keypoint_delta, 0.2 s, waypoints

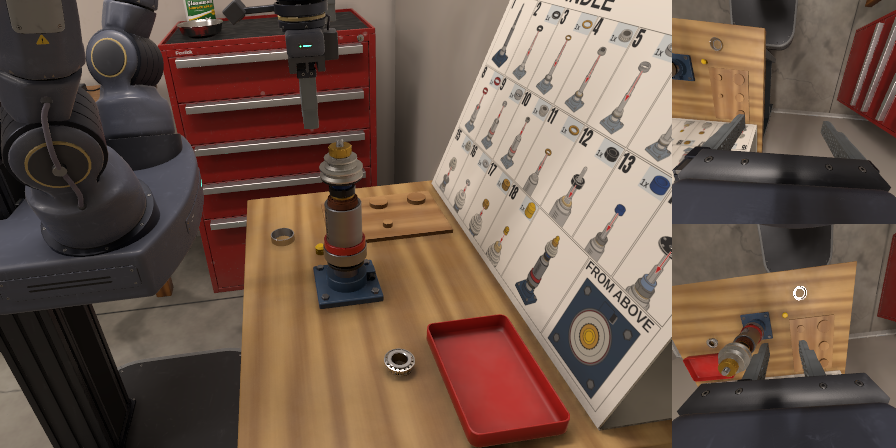R -50 235 701, 0 100 0, -10 0 99, 42. L -27 140 1022, 0 100 0, -14 0 99, 110. Base. Camera 481, -3 52 86, 100 5 0

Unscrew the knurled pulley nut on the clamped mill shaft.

R505475490494500499507501499 L500500500500500500500500500 B500500500
